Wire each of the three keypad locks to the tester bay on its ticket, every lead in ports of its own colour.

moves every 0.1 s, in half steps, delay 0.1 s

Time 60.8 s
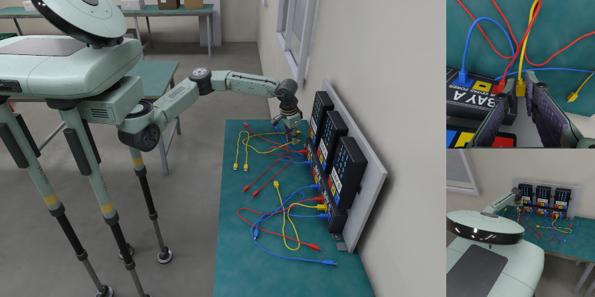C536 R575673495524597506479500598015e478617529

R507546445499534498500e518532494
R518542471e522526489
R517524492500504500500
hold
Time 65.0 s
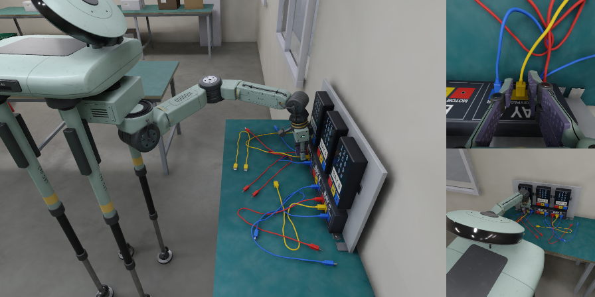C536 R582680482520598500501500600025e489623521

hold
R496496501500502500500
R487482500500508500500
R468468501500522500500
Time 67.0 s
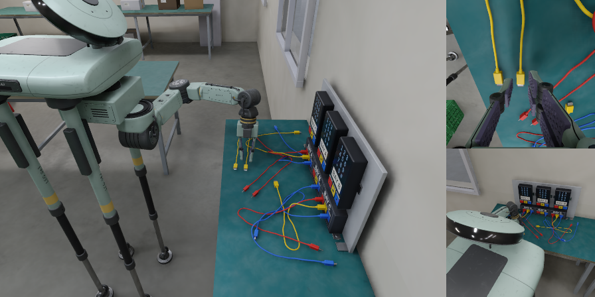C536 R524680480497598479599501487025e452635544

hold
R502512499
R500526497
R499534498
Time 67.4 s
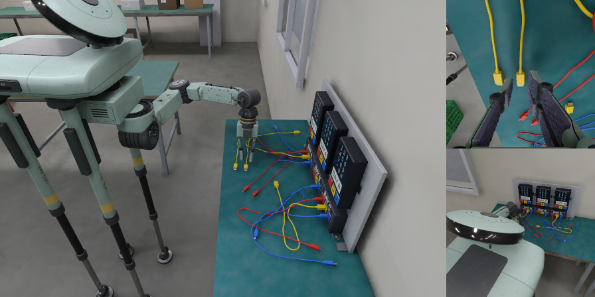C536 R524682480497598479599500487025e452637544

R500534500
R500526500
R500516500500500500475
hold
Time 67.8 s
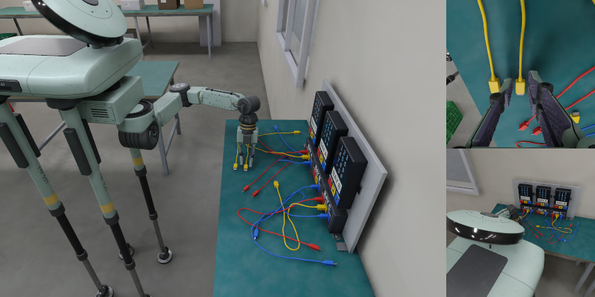C536 R524688480497598479599500487025e452640544

hold
hold
hold
hold
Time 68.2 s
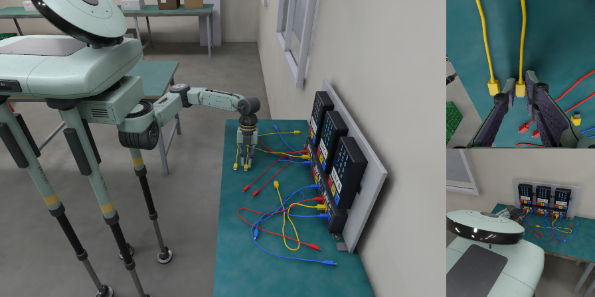C536 R524689480497598479599500488015e452640544

hold
hold
hold
R503490498500490500500e500486500
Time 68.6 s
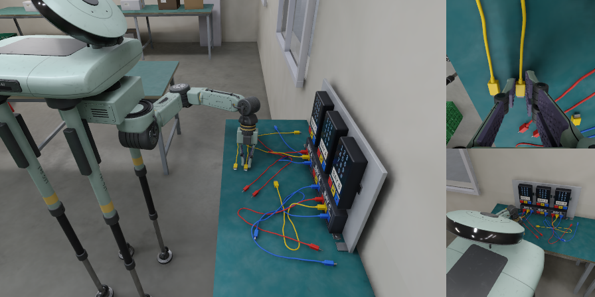C536 R524689480497598479599500488015e452640544

R510476493500474500500
R532462479500448500500
R557456463500426500500e544460485
R581456447500416500500e571450472
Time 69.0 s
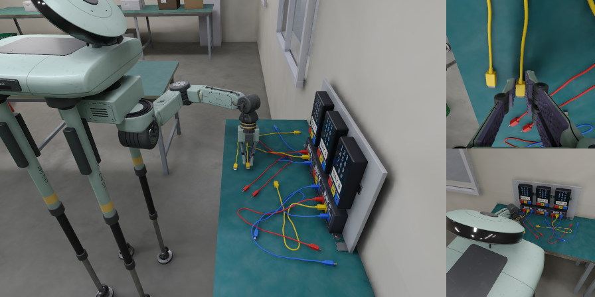C536 R528683477502598479599501514015e456634542

R595460437500414500500e587450460
R605466429502414499500e598454447
R608476427502416499500e603458433
R611486427500416497500e600460423
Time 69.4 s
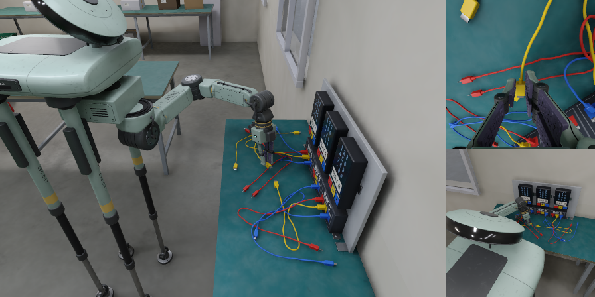C536 R548675464513598485574501567015e476624531

R609496429499414498500e595468417
R599514439500414497500e585482417
R581528452502424499500e570494423
R557532470500446497500e548504444
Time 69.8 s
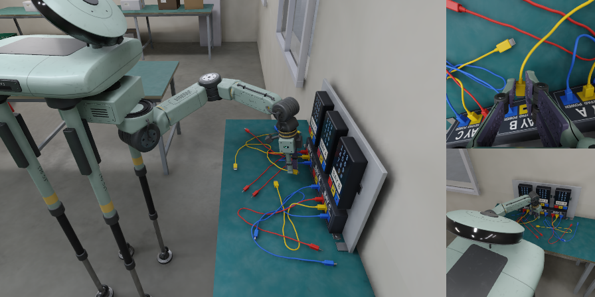C536 R569676451519598495523500597015e494620514

R536526485499470498500e528506467
R516518498e508508491
hold
hold
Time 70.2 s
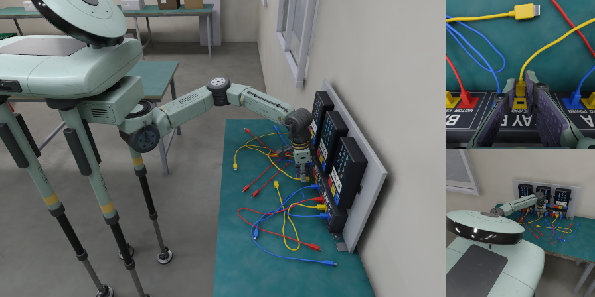C536 R575680447520598499504500600015e497621510

hold
hold
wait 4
R512500499500496500500
R520500497500494500500
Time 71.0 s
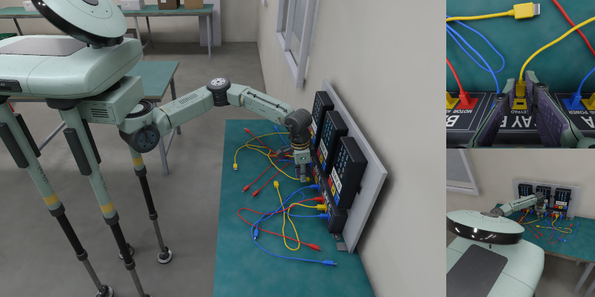C536 R576680448520598499503501600015e498621510

R520502497
R516500498
R516498501502500499500
R519498498
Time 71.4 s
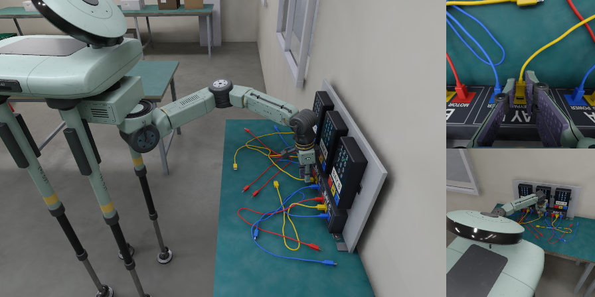C536 R579680447520598499502500600015e499621508

R523500498500500497500
R527502500500500493500
hold
hold
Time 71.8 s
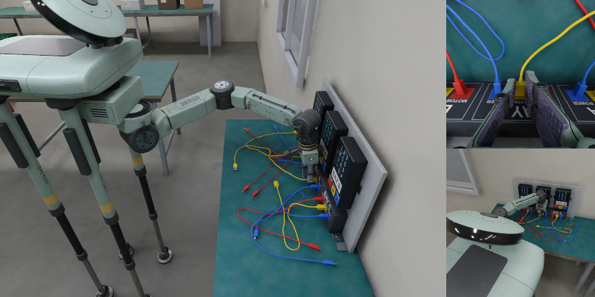C536 R582681447520598500502500600015e501622505

R510500500499500496500
R503500500499498498500
R498498501
R497498502
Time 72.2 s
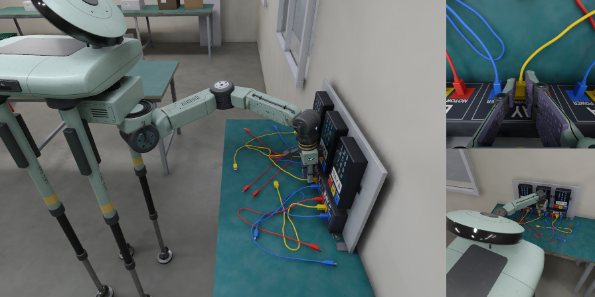C536 R582681447520598500502500600015e501622506

R497498502500500500500
hold
hold
R500500500500500500500
hold
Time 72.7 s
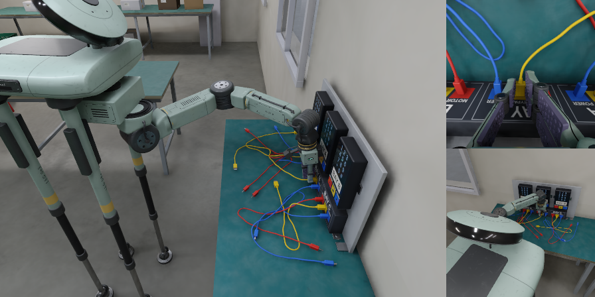C536 R582681447520598499502500600015e500622506

hold
hold
R498500501500500500510
hold
R498498501501500502500
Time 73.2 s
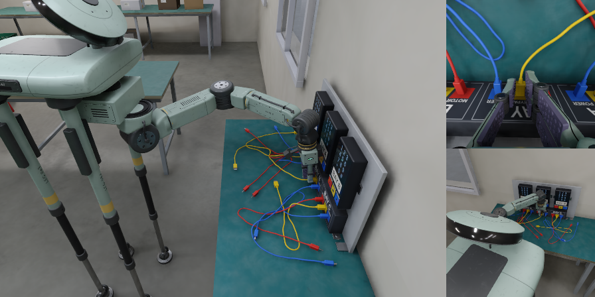C536 R581681447520598499502501600016e500622506

hold
hold
hold
hold
R496492501500506500500
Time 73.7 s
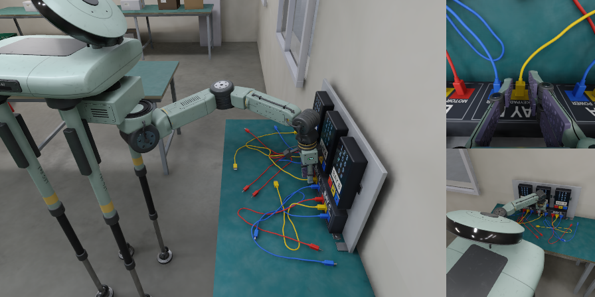C536 R581680447520598500502500600025e500622506

R490482500500518500500
R474470499500544500500
R458466497500572500497e475494534
R441470494500590500500e468500544
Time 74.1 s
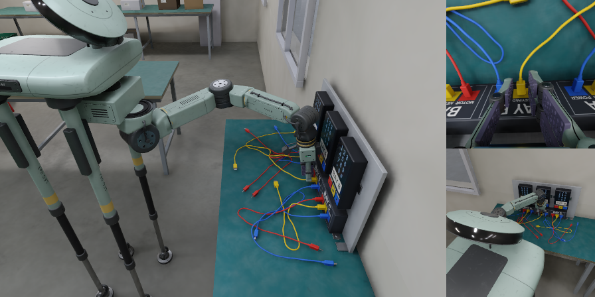C536 R579677447520598497517500599025e499622508

R428480491498598501500e466514545
R417492489498602501500e470522540
R412502489498604501500e470526537
R408508487498604501500e474530532
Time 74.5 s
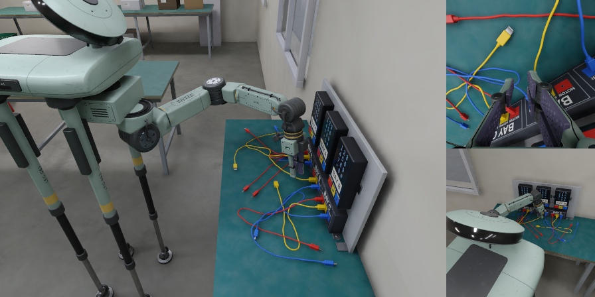C536 R562673445512598484581500559022e490625519

R409514485498602501500e479532526
R409520485501602502500e488532517
R414522485501602502500e495528506
R425524486500598503500e501528502
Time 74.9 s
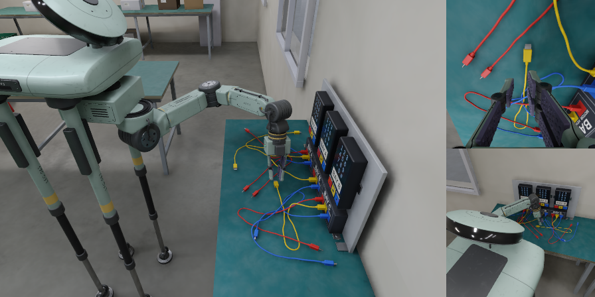C536 R544675443499598480600499491022e487631523

R442524489500590503500e508528494
R462518493500566500500e510520493
R479520496501540502500e508516494
R493510498501518502500e505504496
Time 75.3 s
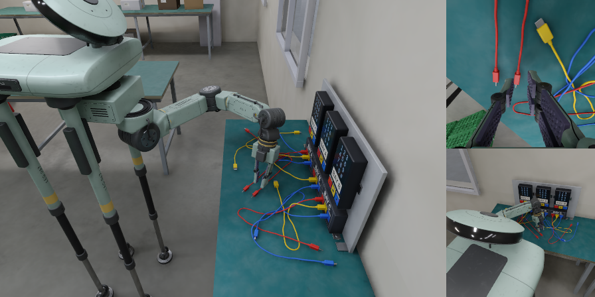C536 R533680441488598483580500440022e488635522

hold
hold
hold
R500514500500500500500
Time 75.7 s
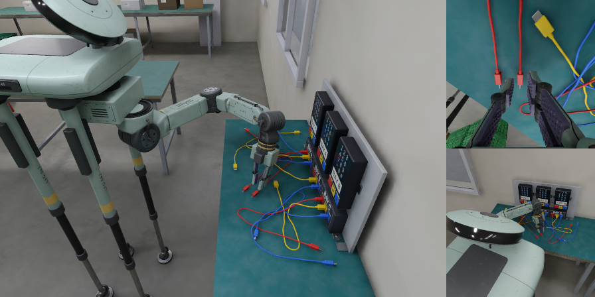C536 R533681440486598484577501436022e489635522

R497526500
R497534500
R498532501
R500526500
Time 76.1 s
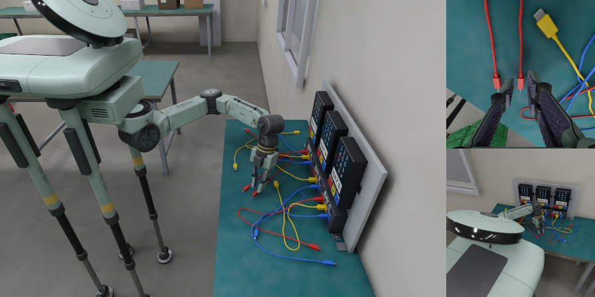C536 R532686440486598484577501436022e488639522

R500516500500502500478
hold
hold
hold
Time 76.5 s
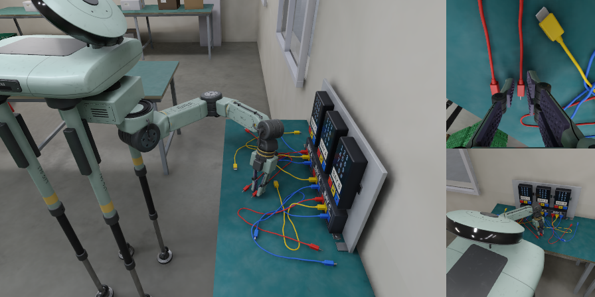C536 R532689440486598485576501435014e488640522

hold
hold
hold
hold
